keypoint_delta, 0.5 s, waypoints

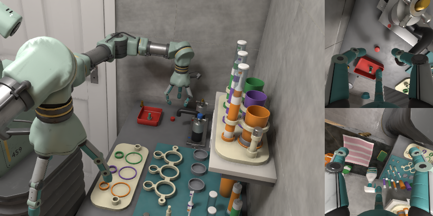R -160 444 434, 0 100 0, 37 0 93, 142, tips 0 -82 147, 71 41 147, -71 41 147. L 121 729 1233, 0 100 0, 78 0 -63, 67, tips 0 42 147, 36 -21 146, -36 -21 146. Base. Camera 841, 3 53 85, 100 -7 0

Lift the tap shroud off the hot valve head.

R501500500 L596445488473501484526501518t500501500i499500500m500500500 B500500500
